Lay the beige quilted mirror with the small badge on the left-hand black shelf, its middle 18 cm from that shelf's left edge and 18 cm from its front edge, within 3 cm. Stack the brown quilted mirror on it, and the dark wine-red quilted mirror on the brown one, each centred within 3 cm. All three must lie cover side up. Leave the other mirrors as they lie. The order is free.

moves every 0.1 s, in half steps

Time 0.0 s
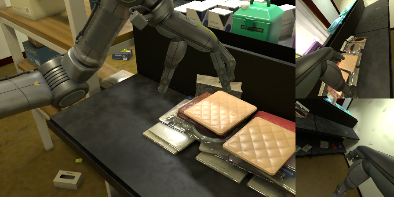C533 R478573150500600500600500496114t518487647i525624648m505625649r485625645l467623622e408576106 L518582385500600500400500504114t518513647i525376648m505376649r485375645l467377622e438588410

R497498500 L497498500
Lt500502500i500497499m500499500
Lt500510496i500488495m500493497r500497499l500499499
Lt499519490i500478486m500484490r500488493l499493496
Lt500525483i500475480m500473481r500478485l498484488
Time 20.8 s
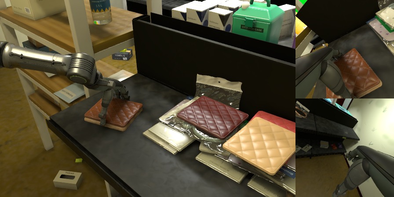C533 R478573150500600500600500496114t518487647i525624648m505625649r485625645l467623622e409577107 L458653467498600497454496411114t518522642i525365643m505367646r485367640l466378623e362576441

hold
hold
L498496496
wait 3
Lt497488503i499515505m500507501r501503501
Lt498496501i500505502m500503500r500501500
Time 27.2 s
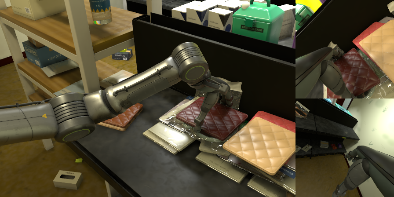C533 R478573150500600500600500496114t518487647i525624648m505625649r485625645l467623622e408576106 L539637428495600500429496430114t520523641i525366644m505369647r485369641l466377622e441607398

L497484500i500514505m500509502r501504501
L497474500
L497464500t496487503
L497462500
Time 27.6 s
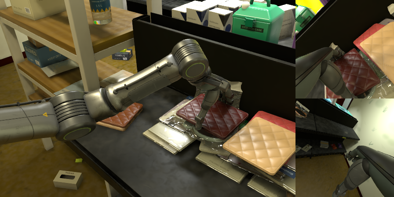C533 R478573150500600500600500496114t518487647i525624648m505625649r485625645l467623622e408576106 L539634428495600500429496430114t520523642i525365643m504368647r485368641l466378623e442606399

L496466499
L497474500t495487503m501510501
hold
hold
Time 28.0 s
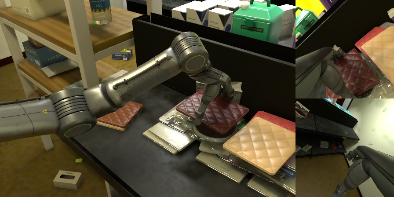C533 R478573150500600500600500496114t518487647i525624648m505625649r485625645l467623622e408576106 L539630428495600500429496430114t519523642i525366643m505369646r485368641l466378623e442604399

hold
hold
L483496503i500514505r501506502
L468494508500498500500
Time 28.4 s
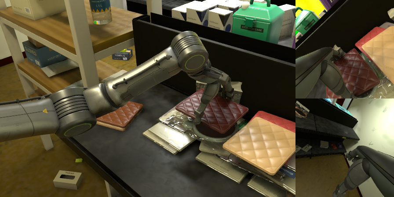C533 R478573150500600500600500496114t518487647i525624648m505625649r485625645l467623622e408576106 L538630428495600500429496430114t519523642i526366643m505369646r485368641l466378623e442604399

L441494516499494499500
L419494525499492499500
L395498536499490499500t495487503m500509502r500507502
L381502542499488499500
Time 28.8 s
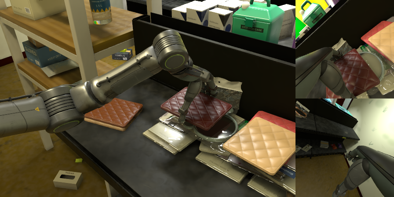C533 R478573150500600500600500496114t518487647i525624648m505625649r485625645l467623622e408576106 L525629432496600499432497427114t518523642i526366644m505368646r485368641l466378623e432607408

L373506548497486500500
L373510551497486500500
L373514554497486500500
L373516554497486500500t497488502r501508503
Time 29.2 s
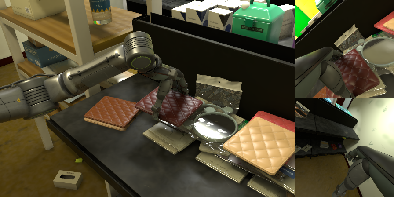C533 R478573150500600500600500496114t518487647i525624648m505625649r485625645l467623622e408576106 L505632441497600498438497421114t517523642i526366644m505368647r485368641l466378623e411607423

L372516555497484500500
L373514554496484499500
L377514552496486499500r500510503
L381514551497486500500
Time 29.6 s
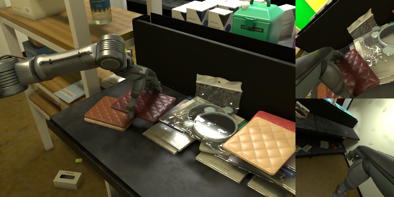C533 R478572150500600500600500496114t518487647i525624648m505625649r485625645l467623622e408576106 L485635450498600497445496416114t518523641i526366644m505369647r485369642l466378623e388596435

L390516550497488500500
L398520550499488499500
L406524554499490499500
L411534562500492500500
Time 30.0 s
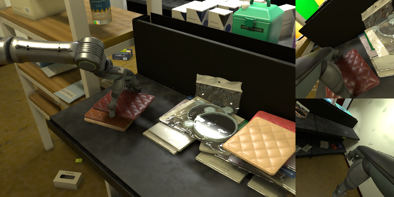C533 R478573150500600500600500496114t518487647i525624648m505625649r485625645l467623622e408577107 L470638458499600496450496413114t518523641i526366644m505369647r485369642l466378623e370576441

L421542563500494500500t498488503i499513504r501510503
L439546553500494500500
L457544537
L477538519
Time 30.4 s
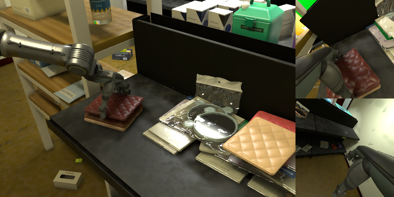C533 R478573150500600500600500496114t518487647i525624648m505625649r485625645l467623622e409577107 L460647467499600495453495412114t519524641i525367644m505369647r485370642l466378623e364567442

L488528507
Lt496487503i500511504m501508501r501510503
hold
L497498497
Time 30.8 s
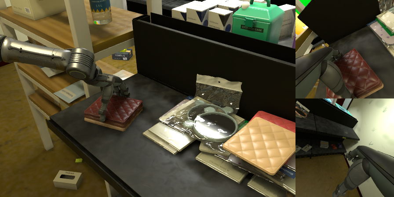C533 R478573150500600500600500496114t518487647i525624648m505625649r485625645l467623622e409577107 L459650468499600496453496412114t519524641i525367644m505369647r485369642l466378623e363572442

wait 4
Lt495487503
L497496497
hold
hold
Lt497491503i500507503m500505501r500506502
L499494499t500499500i500501500m500501500r500501500
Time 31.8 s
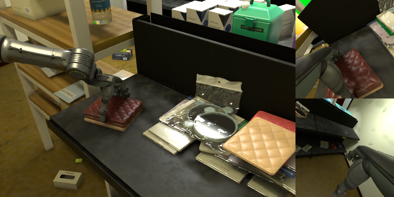C533 R478573150500600500600500496114t518487647i525624648m505625649r485625645l467623622e409577107 L459650468499600496453496412114t518524642i525366644m505369647r485369642l466378623e363572442

Lt500500499i500500499m500499500r500499500
L499492499t500500499i500500499m500499499r500499499l500499499
L497492497t499500499i500499499l500498499
L497488497t500501500i500499500m500499499r500499499
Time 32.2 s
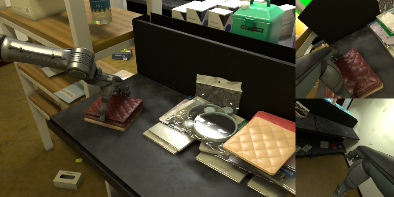C533 R478573150500600500600500496114t518487647i525624648m505625649r485625645l467623622e409577107 L459649468499600496453496412114t519526640i525365642m505367646r485367641l466376622e363571442

L500480494t499504498i500496498m500496497r500496497l500496497
L505468489t505508495i500494496m500492493r500491493l501493495
L517454470t500509494i500492493m500489490r500493494l500487490
L531440452501500501500t497508492i500491492m500489490r500493493l498483486
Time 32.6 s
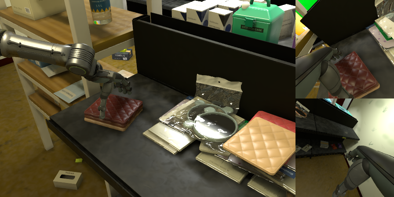C533 R478572150500600500600500496114t518487647i525624648m505625649r485625645l467623622e409577107 L461644465499600496453496412114t521534635i526358637m505357637r485359635l467367615e364567442

L546434431500500503500t496509491i500490491m500489491r500492493l497483484
L557436413502500504500t499508492i500490491m500491492r500487489
L563438403t500504495m500494494r500491492
L566438400502500504500r500494494l499496495
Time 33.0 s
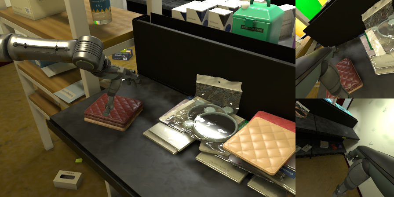C533 R478573150500600500600500496114t518487647i525624648m505625649r485625645l467623622e409577107 L469635454498600497454496411114t518542627i526347627m505347628r485348625l464354602e371574441

L563440403
L561444406502502504500
L548454422
L538464439500502503500
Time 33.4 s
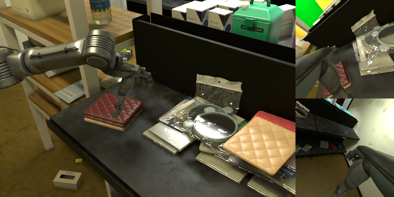C533 R478573150500600500600500496114t518487647i525624648m505625649r485625645l467623622e409577107 L480626438496600498453496412114t517542626i526346626m505346627r485346622l463351599e386589437

L520478464500500503500
L509488481
hold
hold
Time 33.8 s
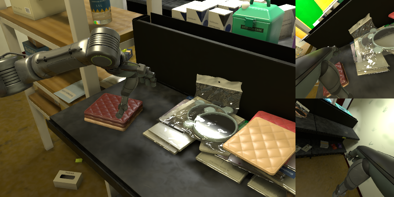C533 R478573150500600500600500496114t518487647i525624648m505625649r485625645l467623622e408576106 L482624435495600498454496411114t517542626i526346626m505346627r485346622l463351599e392594435

hold
hold
hold
hold
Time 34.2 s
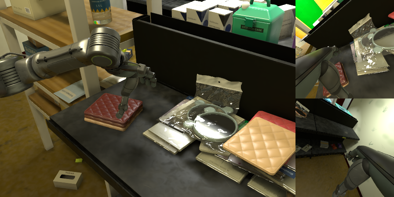C533 R478573150500600500600500496114t518487647i525624648m505625649r485625645l467623622e408576106 L482624434495600498454495412114t517542626i526346626m505346627r485346622l463351599e392594434

hold
hold
hold
hold
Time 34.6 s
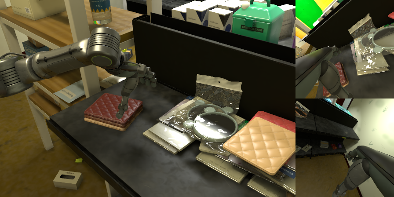C533 R478573150500600500600500496114t518487647i525624648m505625649r485625645l467623622e408576106 L482624435495600498454495412114t517542626i526346626m505346627r485346622l463351599e392594434

done
